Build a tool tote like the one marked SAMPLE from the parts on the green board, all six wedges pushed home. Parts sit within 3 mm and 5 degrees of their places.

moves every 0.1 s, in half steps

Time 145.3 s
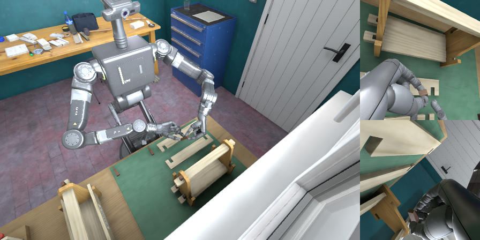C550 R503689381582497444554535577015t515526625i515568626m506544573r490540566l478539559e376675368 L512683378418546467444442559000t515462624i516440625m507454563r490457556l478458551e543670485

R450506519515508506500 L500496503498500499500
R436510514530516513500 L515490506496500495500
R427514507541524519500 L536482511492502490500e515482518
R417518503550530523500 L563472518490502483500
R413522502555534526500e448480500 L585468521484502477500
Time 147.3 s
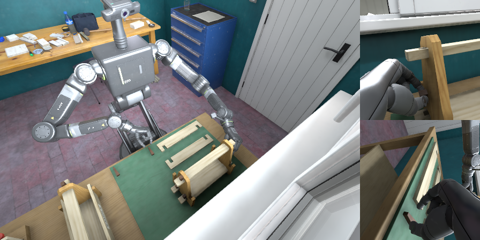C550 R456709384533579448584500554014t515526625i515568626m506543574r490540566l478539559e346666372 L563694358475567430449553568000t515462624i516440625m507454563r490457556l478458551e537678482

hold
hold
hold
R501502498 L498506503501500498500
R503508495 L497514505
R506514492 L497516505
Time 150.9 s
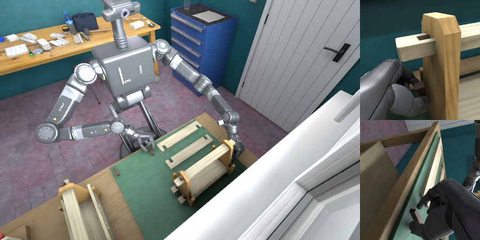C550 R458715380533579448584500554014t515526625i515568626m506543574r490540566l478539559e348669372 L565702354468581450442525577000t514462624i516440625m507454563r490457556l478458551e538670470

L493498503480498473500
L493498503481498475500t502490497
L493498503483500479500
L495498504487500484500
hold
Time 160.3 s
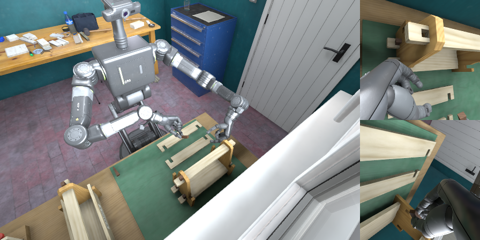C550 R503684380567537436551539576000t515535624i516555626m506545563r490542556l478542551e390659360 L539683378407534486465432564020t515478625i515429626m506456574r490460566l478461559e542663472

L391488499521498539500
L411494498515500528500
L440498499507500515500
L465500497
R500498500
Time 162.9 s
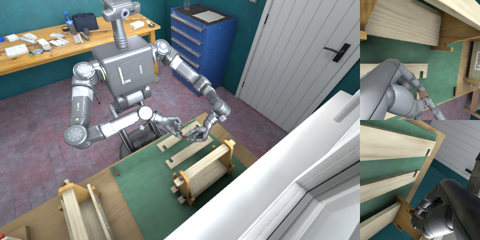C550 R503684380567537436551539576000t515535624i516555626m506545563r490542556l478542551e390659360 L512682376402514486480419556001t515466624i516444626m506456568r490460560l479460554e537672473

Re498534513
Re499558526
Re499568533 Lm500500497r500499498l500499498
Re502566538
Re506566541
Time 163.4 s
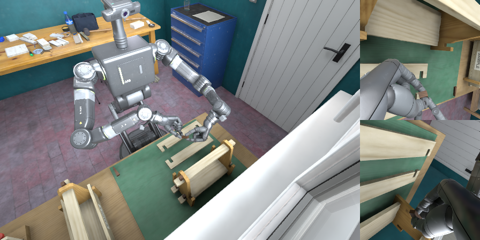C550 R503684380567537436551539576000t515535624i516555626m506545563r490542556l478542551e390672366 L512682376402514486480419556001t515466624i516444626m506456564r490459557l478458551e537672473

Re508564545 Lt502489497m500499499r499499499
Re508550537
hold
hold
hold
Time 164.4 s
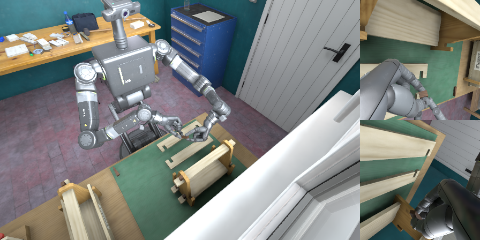C550 R503684380567537436551539576003t515533624i516557626m506545563r490542556l478542551e391682373 L512682376402514486480419556001t516466625i516444626m506455563r490458556l478458551e537672473

R481490513t500498500i500503500
R470490511503502500500t500494500i499510500m500500502r500499502l500499501 L499498502
R460492501509504501500t500493500i499510500m500497504r500497503l500498504 L505498503497500498500
R449504479517510504500t500495500m500499507r500498506l500499503 L524498512494500491500
R439516455523514506500m500500504r500499504l501499505 L545500519490498483500
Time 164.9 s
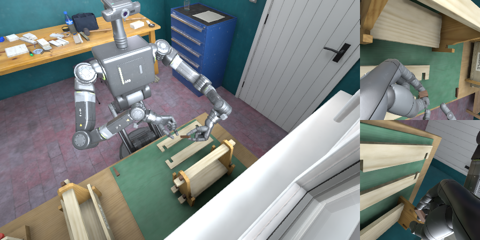C550 R493684379563543436554534577014t515526624i515567626m506543568r490540560l478540554e385682372 L516682378403518485477422558001t516466625i516444626m506455563r490458556l478458551e538672474

R428524439530516506500m500500503r500500503 L571500528482498473500
R417526434531518505500m500500502r500500502l501499504e407486500 L589502533475498466500
R410528440530518506500i500499500m500500502r500500502e401484506 L594504529471498458500
R408530447528516505500m500500502r500500502l500500502 L587506519467498453500
R402530451524514504500m500500502r500500502l500500501 L579506509465498446500
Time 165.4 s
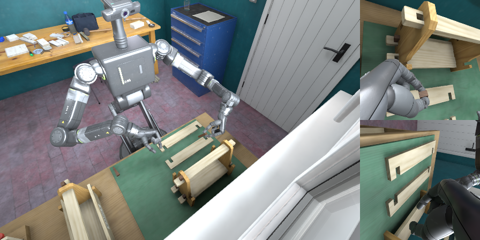C550 R470693364552563442565516575014t515526624i515567626m507543571r490540564l479539559e360677373 L539685383415546476453451574001t516466625i516443626m506455563r490458556l478458551e543670485

R399528456522514503500m500500502r500500502 L569508502463498445500
R397526462519512504500m500500502 L566508497461496444500
R395524468519512504500 L566510497460496442500e499514543
R394522474518512503500m500501502 L556510493460496442500
R390520479516512502500 L543512484461496441500
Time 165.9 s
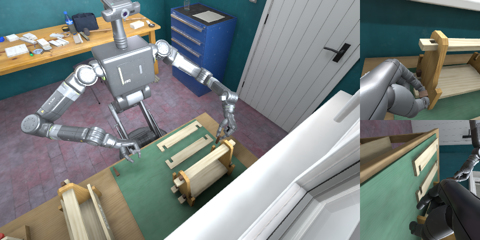C550 R443700355544573448572505569014t515526624i515567626m507543574r490540566l479539559e334662379 L557689381447570453440508579001t516466624i516443626m506455563r490458556l478458551e543673495

R388516485513510502500 L517514468463498445500
R388512489510510502500 L497516456466498451500
R400512493509508501500 L481516455474498464500
R413514495507508500500 L475514463483498479500
R433520494506506502500 L478512475491498489500
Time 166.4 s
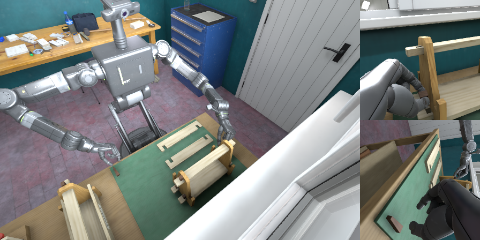C550 R417704353539578451578501563014t515526624i515567626m507544574r490540566l479539559e318631385 L555693370471571436448545572001t516465624i516443626m506455563r490458556l478458551e537681494

R455526495503504502500 L485510487
R477524498 L493504495
R492518501 L497500498
R499510504
hold
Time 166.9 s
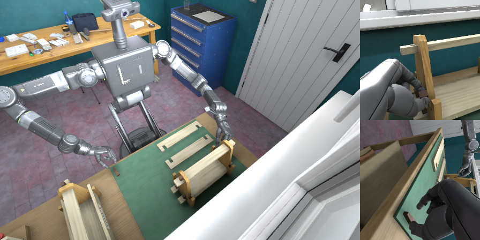C550 R412709353538579452578500563014t515526624i515567626m507544574r490540566l479539559e318627386 L554694369473571435448546572001t516466625i516443626m506455563r490458556l478458551e535683492

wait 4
R502498501 L502500501
hold
hold
R502498501
hold
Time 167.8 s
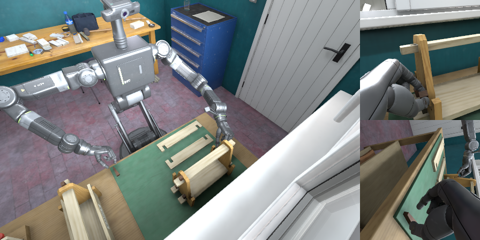C550 R412709353538579452578500562014t515526624i515567626m507544574r490540566l479539559e318627386 L554694369472571435448546572001t516465625i516443626m506455563r490458556l478458551e536683492

L500500500
R503502500 L500508503497498500500
R505506496500502500500 L499516504494496501500
R507512493 L498518506494496501500
R510516490 L498512506
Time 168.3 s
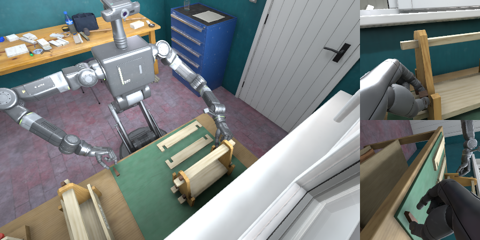C550 R413711352538579452579500562014t515526624i515567626m507544574r490540566l479539559e318630385 L554697369473569432446547570001t516465625i516443626m506455563r490458556l478458551e534685493

R511518491 L498506506502498501500
R512518489 L498504506507498505500
R509512491 L500500503513500509500
R506508495 L504498498521500515500
R504504498 L507498493526500518500
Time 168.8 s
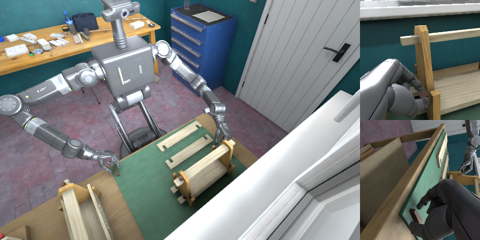C550 R415715349538579451579500562014t515526624i515567626m507544574r490540566l479539559e319638385 L553698370470573438443538573001t516466625i516443626m506455563r490458556l478458551e534684492

L508496489526500518500
L509496487526500518500
L511498488526500518500
L511502488526500518500
L511504488526500516500
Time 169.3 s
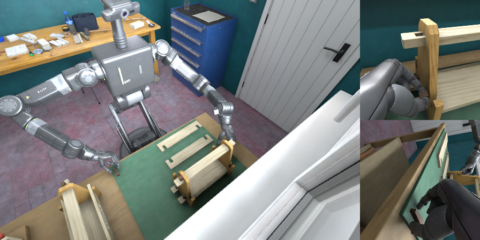C550 R416715349538579452579500562014t515526624i515567626m507544574r490540566l479539559e319639385 L555698367457579456439510578002t516466625i516443626m506455563r490458556l478458551e538677481

L510508490521500512500
L507512493515500506500
L505516496506500502500
L501516498498500499500
L500520500494500501500
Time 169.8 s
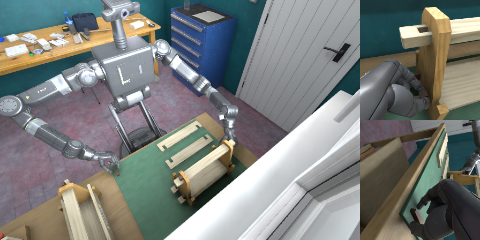C550 R416715349538579452579500562014t515526624i515567626m507544574r490540566l479539559e319639385 L557702365452580465439498579001t516466625i516443626m506455563r490458556l478458551e537674474

L500520500
L500516500496500502500
hold
hold
hold
Rt500501500i500497500 Lt500491497i501510496r500499500
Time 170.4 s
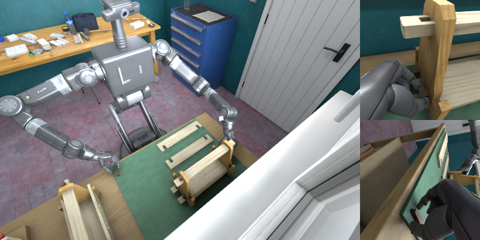C550 R416715349538579452579500562014t515526624i515567626m507544574r490540566l479539559e319639385 L556705365451579463439499579001t516466625i516443626m506455563r490458556l478458551e536675475

Rt500505500i500494500 Lt500496499i500504499
Ri500494500 Lt500501500i500499500r500501500
Rt500504500i500494500 Lr500501500
Rt500504500i501494500 Lt500502500i500498500
Rt500504500i501494500 Lt501502500i500498500
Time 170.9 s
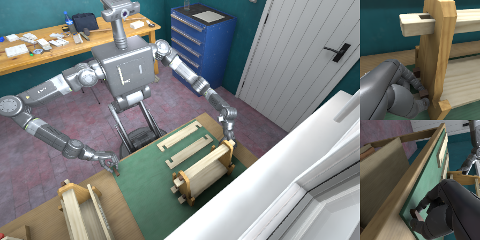C550 R416715349538579452579500562004t515532624i516558626m507544574r490540566l479539559e319639385 L556705365451579463439499579004t515468625i516441626m506455563r490458556l478458551e536676475

Rt500504500i501493500 Lt501505500i500495500m500500501
Rt500504500i501493499 Lt500511500i499489499m500500502r500502503l500501501
Rt500502499i501496498 Lt500515499i499488499m500501507r500501506l501502505
Rt500507498i501493497m500500498r500501499l500500499 Lt500514499m500501504r500501505l500501504
Rt500505498i500495498m500500497r500500497l500500497 Li500497500m500501508l500500504
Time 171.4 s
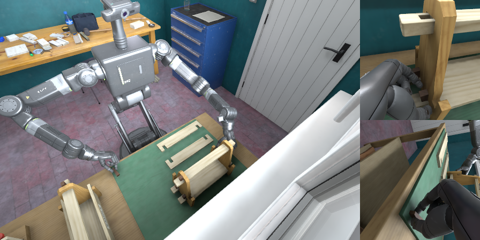C550 R416715349538579452579500562001t515534624i516555626m507544573r490540565l479539559e319639385 L556705365451579463439499579026t515483624i515429625m506456568r490460561l478460555e536676475

Rm500500497 Lt501503500r500499504l500501504
Rt501504499m500500497r500500497 Lt501497501m500500505
Rm500500497l501501498 Lt501495501l501501503
Lt501494501r500500502
Rt501505499m500500498r500501498
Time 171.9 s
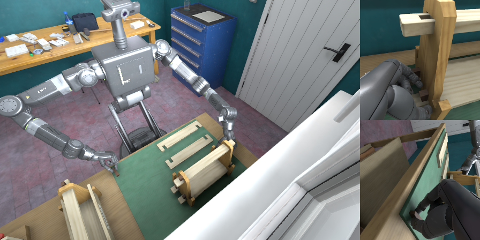C550 R416715349538579452579500562001t515533624i516555626m507544569r490540562l479540555e319639385 L556705365451579463439499579023t515481625i516429625m506456574r490459565l479461559e536676475

Lt501496500r500501501
L502490501
L500482503
L498472506
L495470511t501500500
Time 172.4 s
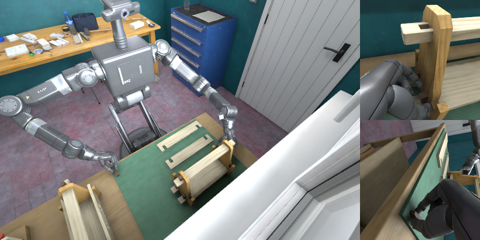C550 R416715349538579452579500562001t515534624i516555626m507544568r490541560l479540555e319639385 L556701365451579463439499579020t515477625i516429625m506456574r490460566l479461560e537675475

R502492501 L487478518t500501500i499500500
R503484502 L480492525t500502500
R519472508498496496500 L482504522
R538464515496492495500 L492510511t500502500
R567464523493486493500e514540490 L498506503
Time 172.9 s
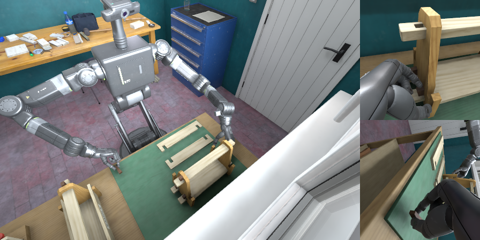C550 R421710351542577452576500565001t515534624i516555626m507544568r490541560l479540555e319640385 L553700369451579463439500579022t515479624i515428625m506456574r490460566l479461560e538677480

R591468530489480492500e530566482 L500498503
R608470534487478491500 L502484504
R611472537488478489500i501495498 L505468506502500501500t500499500i500501500
R611472537488478489500t501506498i501494498m500500499l500500499 L509458511504498505500t500498500e518476503
R611472537486476488500t501505498i501495498 L510460517508494510500
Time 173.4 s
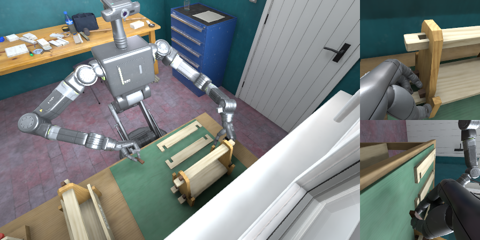C550 R450702359558567454562501579000t515534624i516555626m507544568r490541560l479540555e332660379 L554695371450579464438496578021t515478624i515429625m506456574r490460566l479461560e539674481

R612470535486476488500t501505499i501496499 L506470526518490523500
R610472535486476488500 L500478534526486536500
R610472535486478488500 L495482538535482544500
R611472537486478488500 L487482540539480549500
R610472535488478489500i501494498 L468480529539480552500
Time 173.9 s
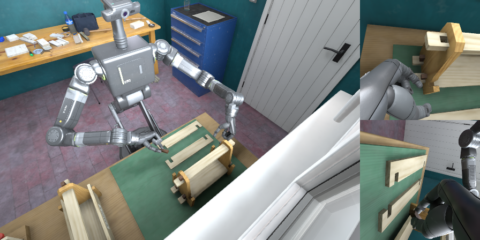C550 R480695368573555460545506589000t515534624i517556626m507544567r490541560l479540554e357675372 L552689380429565475436454561020t515477624i515429625m506456574r490460566l479461560e543668479

R610472535488476489500t500504499i500495498 L446482514541480553500
R603474534488478489500 L422482496540480550500
R593474531488480489500t501505498i501494498 L405484485539480549500
R569480524491484491500t501506498i501493498r500501499 L402490480533482543500
R543486515493490495500t501505498i501494498m500500499l500501499 L409496480527486534500
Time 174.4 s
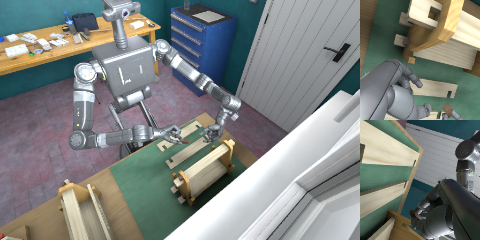C550 R504689375583546469529512595000t515534624i516555626m507544567r490542560l479540554e383679370 L530685378410538478457415529020t515477624i515429625m506456574r490460566l479461560e539667469

R521492508t501504499i501495499 L429500487518492523500
Rl500500501 L453502491509496511500
Rm500500501r499500501 L476502496
hold
L499498502
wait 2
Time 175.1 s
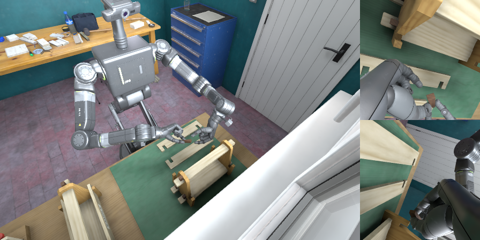C550 R506689376584545469528513595001t516534624i517555626m507544568r490542560l478540555e386678370 L522685376408532477463410522020t515477624i515429625m506456574r490460566l479461560e536669466

hold
L499496502
R496498502
L497496500
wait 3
L498498503
R494498505 L495496507 B502500500
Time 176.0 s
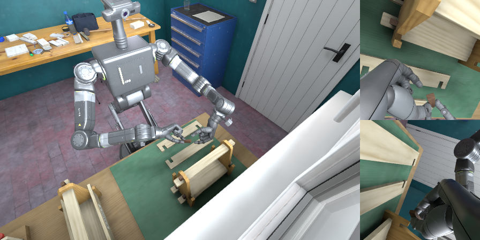C550 R506689376584545469528513595001t516534624i517555626m507544568r490542560l478540555e386678370 L522685376408532477463410522020t515477624i515429625m506456574r490460566l479461560e536669466

R490498510 L492498511 B505500500
R490498515 L490498515 B509500500
R487500518 L487500518 B511500500
R485500521 L485498521e507506525 B513500500
R481498523 L480498525 B514500500
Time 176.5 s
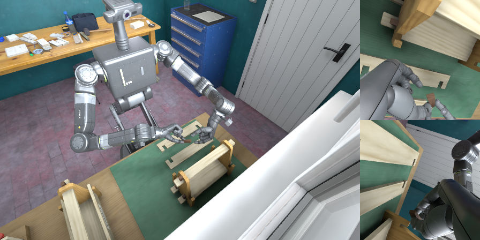C550 R506689376584545469528513595001t516534624i517555626m507544568r490542560l478540555e386679367 L522685376408533477462410522020t515477624i515429625m506456574r490460566l479461560e540671467

R480496525 L479498527 B515500500
R480498525 L480498525 B515500500
R483498525 L484496523 B514500500
R485498521 L486498520 B511500500
R487498518 L487498518 B509500500
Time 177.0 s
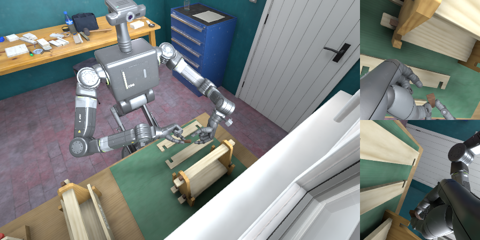C550 R506689376584545469528513595001t516534624i517555626m507544568r490542560l478540555e386680362 L522685376408532477463410522020t515477624i515429625m506456574r490460566l479461560e545674466

R491498513 L490498515 B506500499
R494498508 B504500500
hold
hold
L497498500
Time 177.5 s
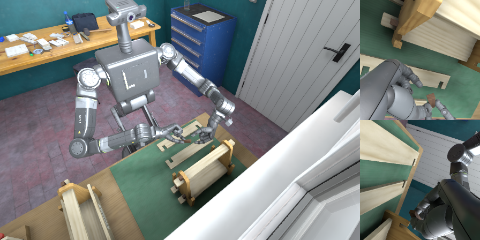C550 R506689376584545469528513595001t516534624i517555626m507544568r490542560l478540555e386681360 L522685376408532477463410522020t515477624i515429625m506456574r490460566l479461560e546675466

hold
hold
L497498500i500501500
L486500495496502502500t500495500i500505500
L475502490492506504500
L471504492t500495500i500505500
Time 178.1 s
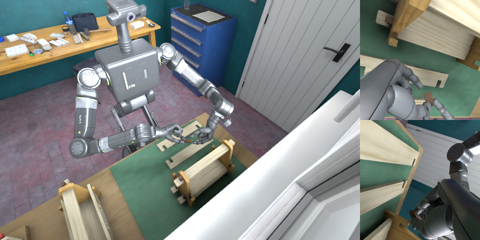C550 R506689376584545469528513595001t516534624i517555626m507544568r490542560l478540555e386681360 L519686375407530478464410525015t515474624i515432626m506456574r490460566l479461560e545676466

L475506494t500495500i500506500
L482504497t500496500
L488500499t500496500i501506500
L494498501t500495500i501506500
Li501506500
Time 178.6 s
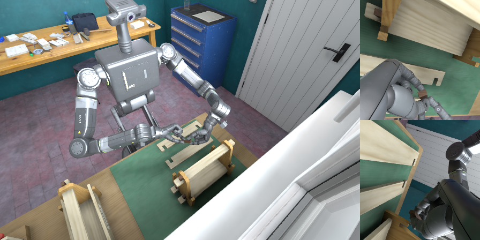C550 R506689376584545469528513595001t516534624i517555626m507544568r490542560l478540555e386681360 L515687374407530479465410526005t515468625i516440626m506456574r490460566l479461560e543677465

Lt500495500i501506500
Lt500499499i500502499
Lt500494498i500506498m500500499r500500499l500500499
Lt501490496i502510496m500500497r500500497l500500497
Lt501489497l501500497
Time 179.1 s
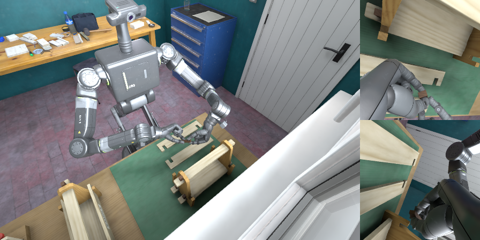C550 R506689376584545469528513595001t516534624i517555626m507544568r490542560l478540555e386681360 L515687374407530479465410526001t515466624i516443626m506456573r490460565l479461558e543677465

Li502510496m500500497r500500497
Lm500500497r500500497l501499497
Lm500500497
Rt501503499i500497498 Li501510497m500500497r500500497
Rt500501500i500499500 Lm500500497r500500497l500500498
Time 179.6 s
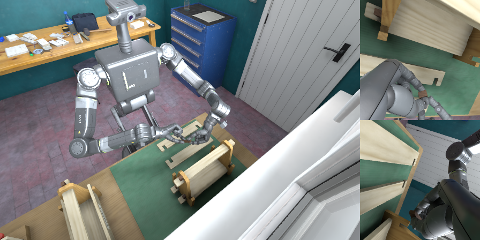C550 R506689376584545469528513595001t515534624i517555626m507544568r490542560l478540555e386681360 L515687374407530479465410526001t515465624i516443625m507456568r490460561l479460554e543677465

Rt500499500i500501500
Ri500501500 Lm500500497r500499497l500500498
Rt500498500i500502500
Rt500497500i500503500
Rt500494500i499507500m500500501r500500501l500500501 Lm500499498r500499499l500499499
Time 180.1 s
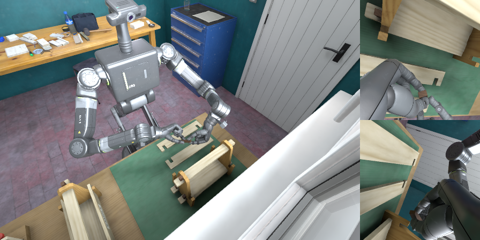C550 R506689376584545469528513595004t515532624i516558626m507544568r490542560l478540555e386681360 L515687374407530479465410526001t515465624i516443626m507456564r490459557l479460552e543677465

Rt500492500i499510499m500500502r500499503l500499502
Rt500495500m500501503r500498503l501499503
Rt500499500m500500502r500498503l501499503 Lr499499499l500499499
Rm499500502r500500502
Rm499500502r500500502l500500502
R496498502m500500502r500500502
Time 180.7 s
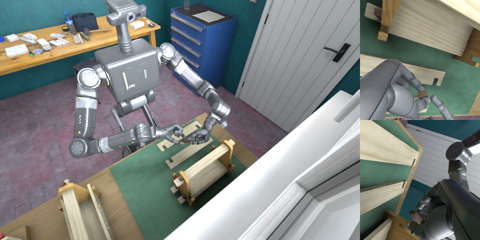C550 R506689376584545469528513595015t515526624i516568625m506544571r490540565l479539559e386681360 L515687374407530479465410526001t515465624i516443626m507455563r490458556l478458551e543677465

R489494505m500500502
R480488508
R472484505506506502500m500500501 L500496500498500499500
R469482495513512502500m500499501 L503490500497500498500
R473486479528522502500 L513470499491502489500
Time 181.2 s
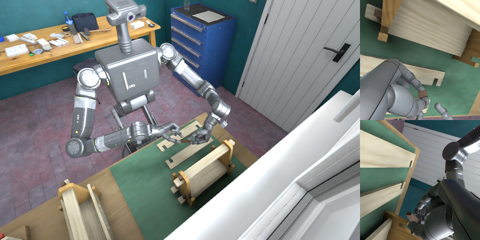C550 R501686376582547468532509594015t515526624i516568625m506544573r490540566l478539560e382680360 L516686374407530478465411527001t515465624i516443626m507455563r490458556l478458551e544677465

R481490465539532503500 L524448497484506477500
R485492452550540506500 L539426496476508464500
R485490445553542508500 L551414494471510455500
R483492444554544506500 L557416491468512448500
R482492446554546506500 L560424491464512443500
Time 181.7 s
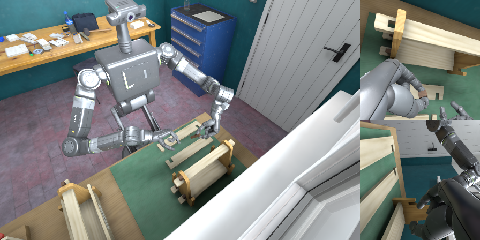C550 R496685364568566466562474574014t515526624i516568625m506543574r490540566l478539560e376682363 L527669372419554476442434548001t515465624i516443626m507455563r490458556l478458551e550667464

R482492446554546506500 L562436492463512442500
R483490444554544506500 L561442494461514444500
R483492444554544506500 L562446495461514444500
R483492444554546506500 L562450495463512442500
R481494443556546507500 L562458495461512441500
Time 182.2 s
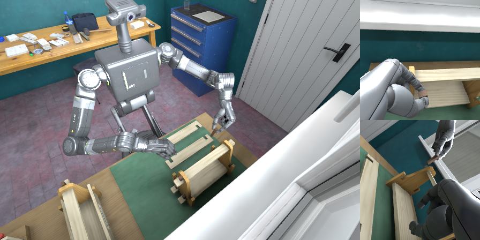C550 R491684350552583479585453524014t515526624i516568625m506543574r490540566l478539560e375684365 L545656369451578461429490569001t515465624i516443626m507455563r490458556l478458551e555661471

R483492441556544507500 L559468493461514444500
R481492440554544506500 L555488492463512445500
R481494443554546506500 L546504491466510451500
R480496442554546506500 L525516488475508463500
R480494442554544506500 L506518487484506477500
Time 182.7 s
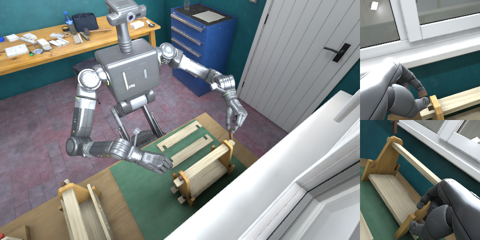C550 R486684335543590505585461466014t515526624i516568625m506543574r490540566l478539560e378684365 L559654365482578440444542571001t515465624i516443626m507455563r490458556l478458551e555665481

R479494439554544506500 L492516487492502490500
R478494441553544508500 L488508489497500498500
R481496447550542508500
R483496451544538507500
R485498465534528504500
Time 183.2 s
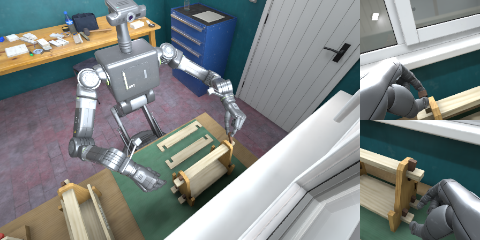C550 R481683321545584530566492425014t515526624i516568625m506543574r490540566l478539560e384681361 L558656363485577438447547570001t515465624i516443626m507455563r490458556l478458551e553668480

R491496479520518502500 L499498502
R496496492509508501500
hold
Lt502490497r500499500
hold
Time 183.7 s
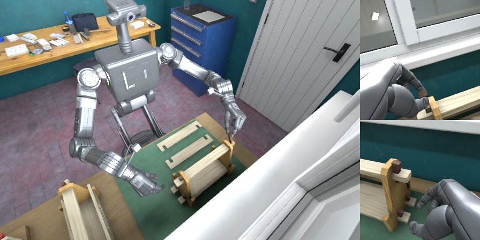C550 R480682318546582534559500419014t515526624i516568625m506543574r490540566l478539560e385680360 L558656363485577438446547570001t515465624i516443626m507455563r490458556l478458551e553668480

R499498502500500500500 L499500502
L498508503498496499500
L497516505497492498500e494512508
L494516505497494498500
L495512507
